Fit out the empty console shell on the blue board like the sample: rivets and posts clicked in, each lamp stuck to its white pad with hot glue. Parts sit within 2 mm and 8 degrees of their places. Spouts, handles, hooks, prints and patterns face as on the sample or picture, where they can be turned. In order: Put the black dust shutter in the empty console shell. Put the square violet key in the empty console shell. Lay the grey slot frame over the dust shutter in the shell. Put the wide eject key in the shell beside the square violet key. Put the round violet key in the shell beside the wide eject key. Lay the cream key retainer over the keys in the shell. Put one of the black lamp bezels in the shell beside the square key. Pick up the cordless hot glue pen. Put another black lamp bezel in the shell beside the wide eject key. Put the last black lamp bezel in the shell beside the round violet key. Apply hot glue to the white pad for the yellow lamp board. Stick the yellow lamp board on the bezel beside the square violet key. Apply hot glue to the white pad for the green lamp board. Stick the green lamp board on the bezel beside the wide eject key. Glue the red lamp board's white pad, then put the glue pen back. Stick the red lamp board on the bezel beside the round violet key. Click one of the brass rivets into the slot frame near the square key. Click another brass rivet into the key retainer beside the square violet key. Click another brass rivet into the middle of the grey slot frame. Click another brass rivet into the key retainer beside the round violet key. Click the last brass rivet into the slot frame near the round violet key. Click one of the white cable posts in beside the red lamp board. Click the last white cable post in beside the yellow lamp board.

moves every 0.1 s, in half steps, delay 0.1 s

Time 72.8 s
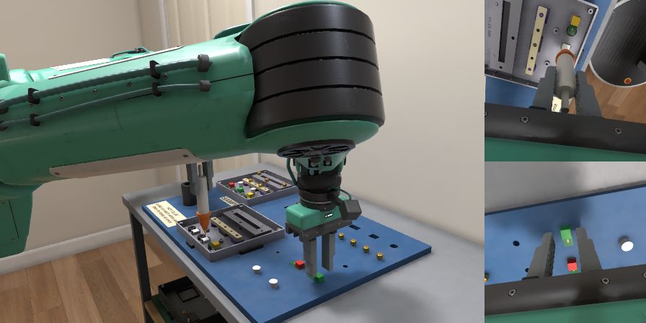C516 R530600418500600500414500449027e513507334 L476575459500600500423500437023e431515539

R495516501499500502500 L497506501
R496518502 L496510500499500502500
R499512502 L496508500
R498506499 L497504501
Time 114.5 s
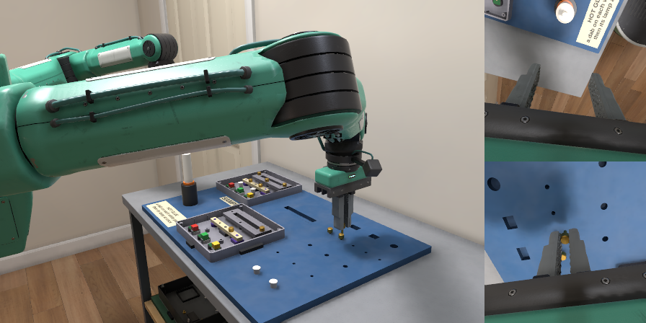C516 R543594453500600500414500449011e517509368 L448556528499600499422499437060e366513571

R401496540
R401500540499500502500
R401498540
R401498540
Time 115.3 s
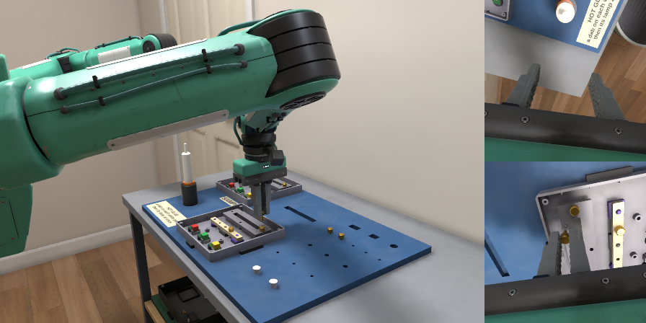C516 R502594470500600499414499449011e514504384 L448556529499600499422499437060e366513571

R447506520
R467508509
R486504501
hold
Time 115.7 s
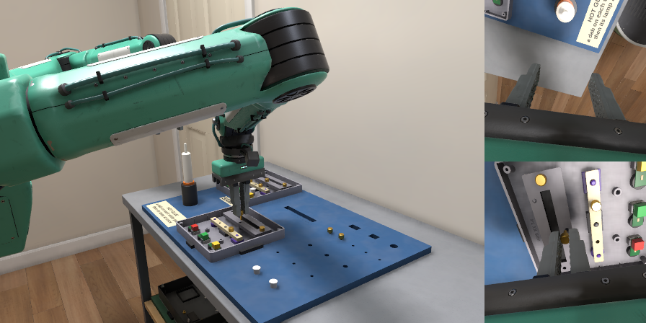C516 R494595474499600500414499449011e513504389 L448557529499600499422499437060e366513571

hold
hold
R498502499
R498506499503498499500
R499508497
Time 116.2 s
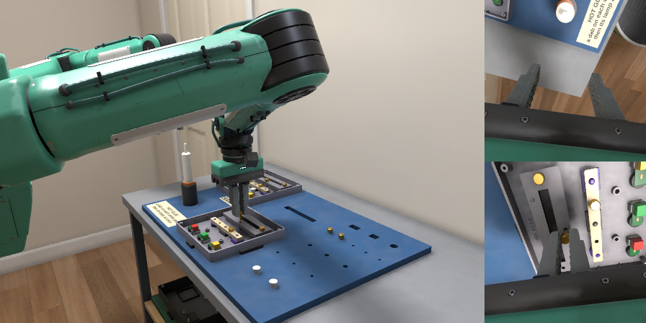C516 R494596474499600500414499449011e513505389 L448557529499600499422499437060e366513571

R500508496
R499508497
R499512497
R499516497
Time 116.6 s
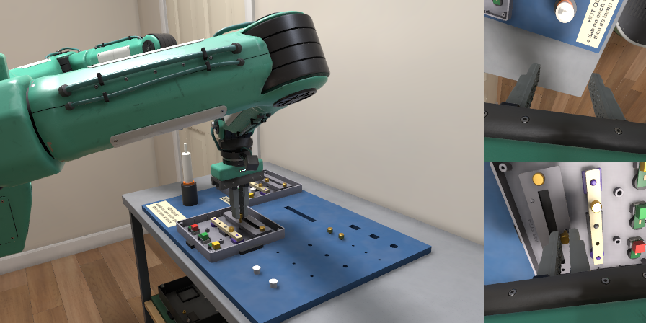C516 R494597474500600501414500448011e513505389 L448556528499600499422499437060e366513571

R499520497
R499526497
R499528497
R500526496
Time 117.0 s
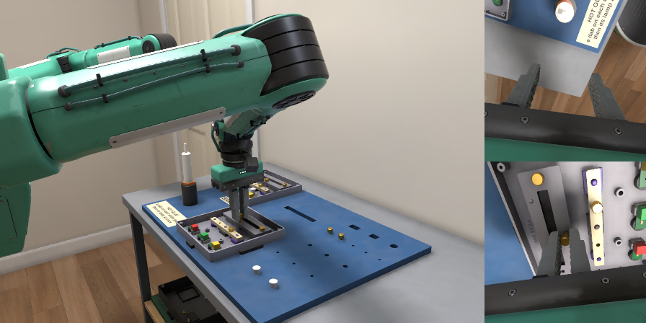C516 R494599474500600501414500448011e513507389 L448557529499600499422499437060e366513571

R499520497
R499512497
hold
hold
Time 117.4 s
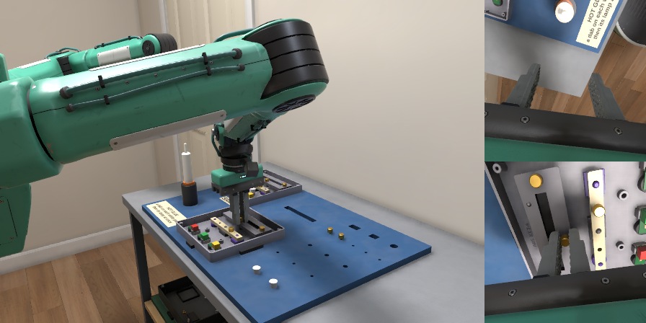C516 R494600474500600501414500448011e513507390 L448556528499600499422499437060e366513571

R499506497
R499500497500500500510
R499498497500500500505
hold
hold
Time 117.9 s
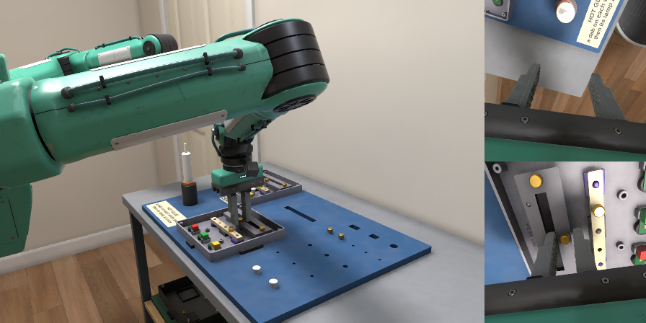C516 R494600474500600500414500448015e513507389 L448557529499600499422499437060e366513571

hold
R498486499
R498472499501498498510
R499472497500500500500
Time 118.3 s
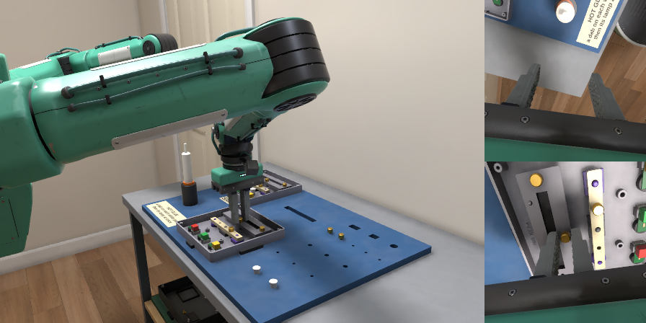C516 R494598474500600501415501448021e513506389 L448556529499600499422499437060e366513571

R499482495
R499490497
hold
hold
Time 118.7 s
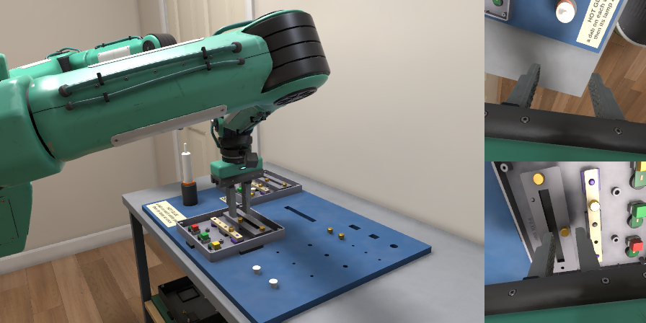C516 R494595474500600500414500448026e513505388 L448556529499600499422499437060e366513571

hold
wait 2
R499504497500502500475
R501510498
hold
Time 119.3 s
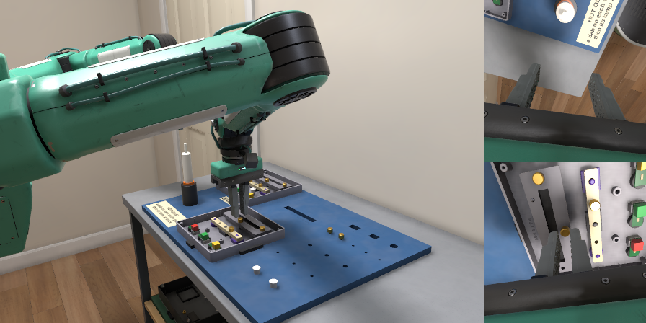C516 R494597474500600500414500449000e513505389 L448556529499600499422499437060e366513571

R499502497
hold
hold
hold
hold
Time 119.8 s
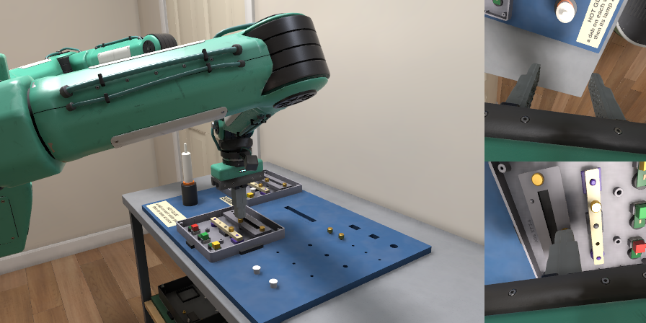C516 R494597474500600500414500449000e513506389 L448556529499600499422499437060e366513571

R499504497
R499512497
R499518497
R499522497
R499532497
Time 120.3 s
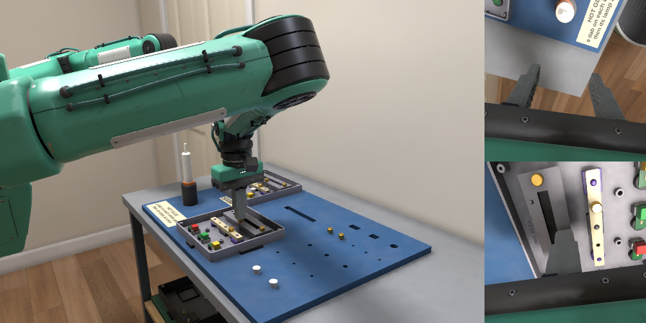C516 R494598474500600501414500449000e513506389 L448556528499600499422499437060e366513571

R499536497
R499538497
hold
hold
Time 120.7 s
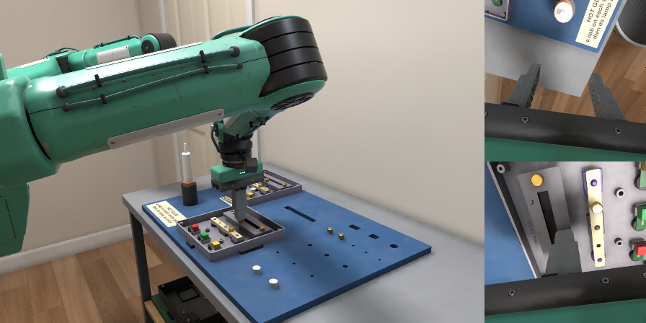C516 R494598474500600501414501449000e513507389 L447556528500600500422499437060e367513571

hold
R499518497
R499500497499500502526e498496503
R500488496
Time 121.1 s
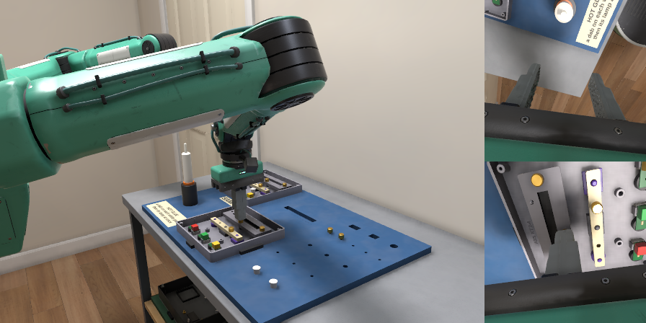C516 R494598474500600500414500449000e513506389 L448557529499600499422499437060e367514571

R506478494
R524476486
R548482481
R574492476
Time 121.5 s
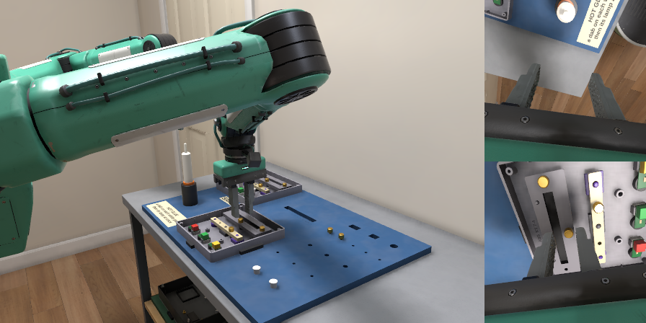C516 R498595472500600500414500449026e514504386 L448556529499600499422499437060e366513571

R589498470
R595500467
R595498467
R594498469e506512478
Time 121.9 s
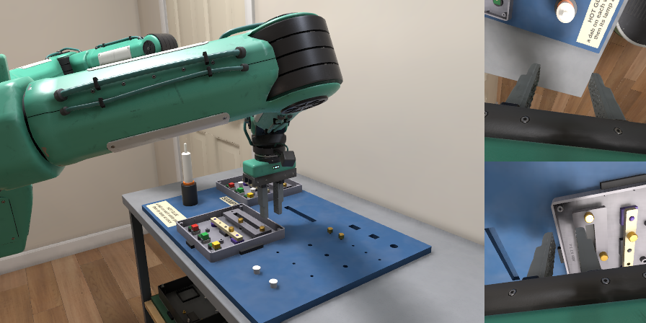C516 R517594467499600500414499449026e516507377 L448556529499600499422499437060e366513571

R595498467e505510484
R594500469
R590502468
R578512473
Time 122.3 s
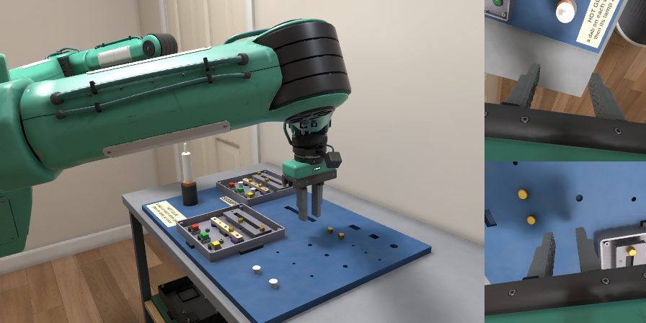C516 R537595460499600500414499449026e517510373 L448556529499600499422499437060e366513571

R560520479
R535526488
R513522494
R502512497
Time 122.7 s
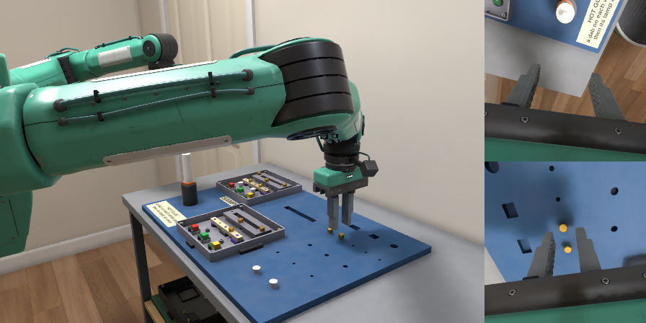C516 R549599457499600500414499449026e517514373 L448556528499600499422499437060e366513571

R499504497
hold
hold
R498506499
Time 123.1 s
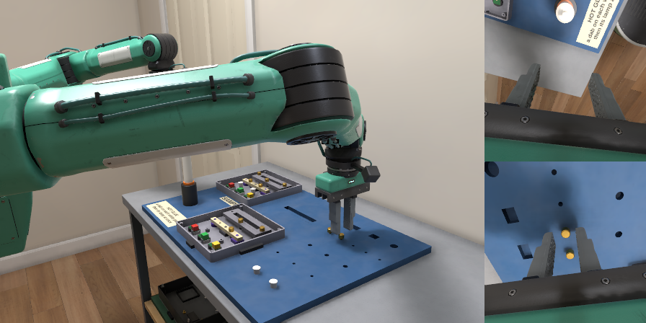C516 R549600457500600500414500449026e517514373 L448556528499600499422499437060e366513571

R497514498
R497518498
R498514499
hold
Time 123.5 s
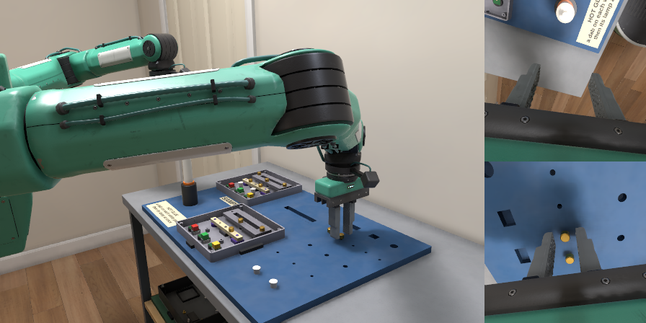C516 R548604457500600500414500449026e517516374 L448556529499600499422499437060e366513571

hold
R499498497500498500474
hold
hold
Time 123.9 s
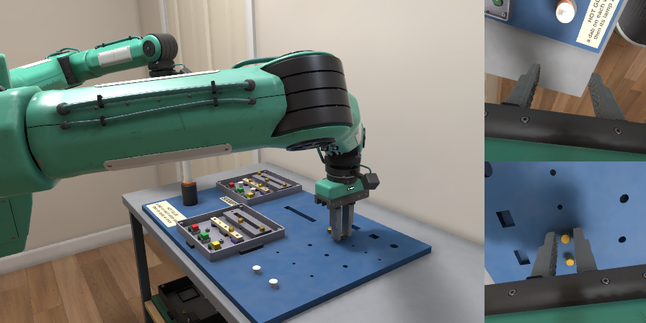C516 R549604457500600500414500448011e517516374 L448556529499600499422499437060e366513571

hold
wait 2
R498482499
R496464500
R482446503
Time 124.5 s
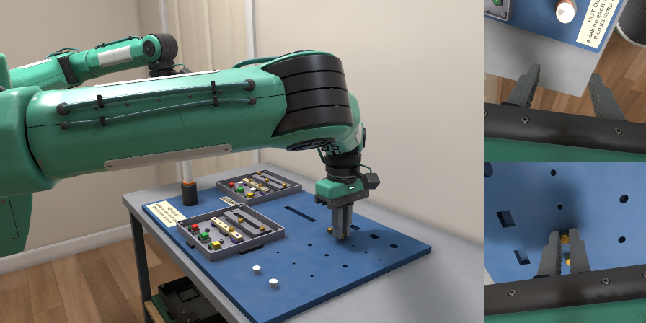C516 R549602457500600500414500448011e517515373 L448557529499600499422499437060e366513571

R463444509
R436458514
R415478520e495474509
R403492525500502500500e494478518
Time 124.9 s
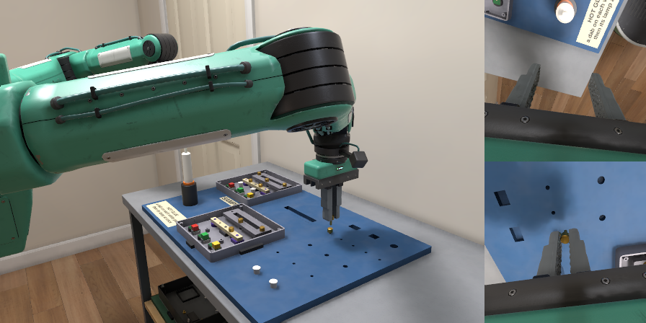C516 R539593459500600500414500448011e516508373 L448556528499600499422499437060e366513571

R397498526e495486525
R398500525500500500500e494486527
R398498525
R400498526
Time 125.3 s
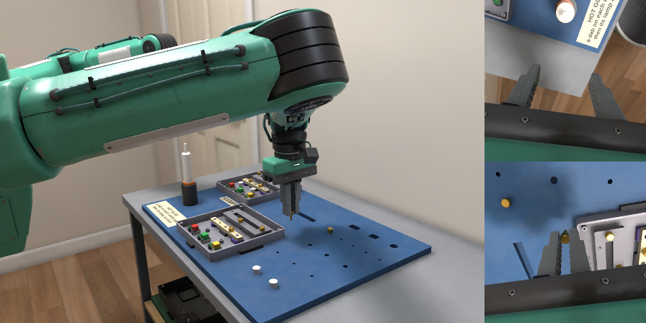C516 R517592465501600500414500449011e515504378 L448556529499600499422499437060e366513571

R400498526
R398498525
R402500522
R412502521
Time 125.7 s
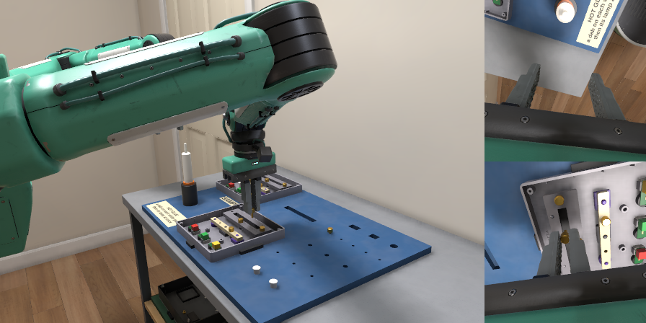C516 R496592471500600500414500449011e513502387 L448557529499600499422499437060e366513571

R428506516
R453512510
R476516505
R491510499
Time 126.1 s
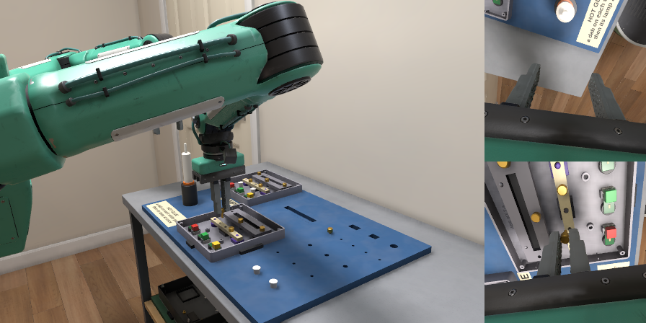C516 R483594474500600500414500449011e511503393 L448557529499600499422499437060e366513571

hold
R499498497
hold
hold
R499504497
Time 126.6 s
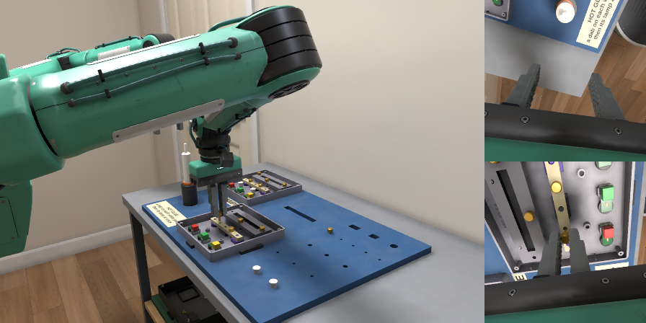C516 R482595474500600500414500449011e511503393 L448556529499600499422499437060e366513571

R500508496
R500510496
R499508497
R499508497
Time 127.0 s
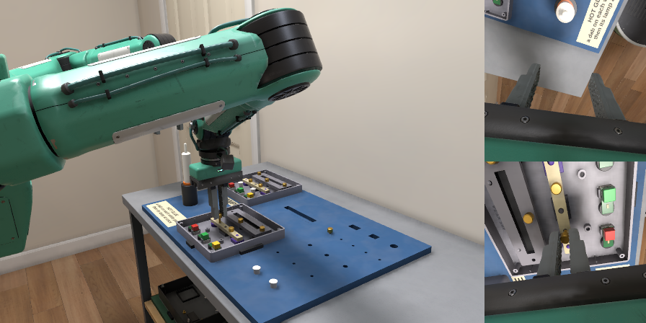C516 R482597474500600500414500449011e511504393 L448557529499600499422499437060e366513571

R499508497e499504506
R499510497e499504506
R499510497e500506504
R499510497
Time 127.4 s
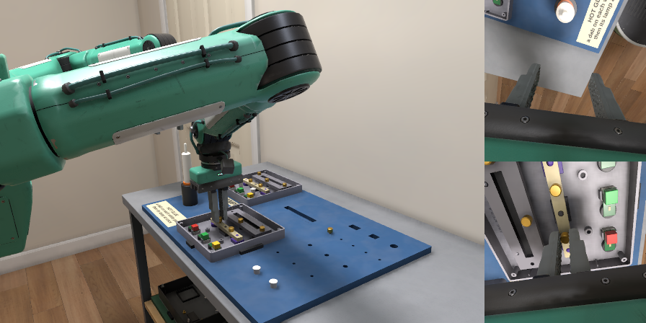C516 R482599474500600500414500449011e511505394 L448556529499600499422499437060e366513571

R498508499
R499514497
R499516497
R499518497
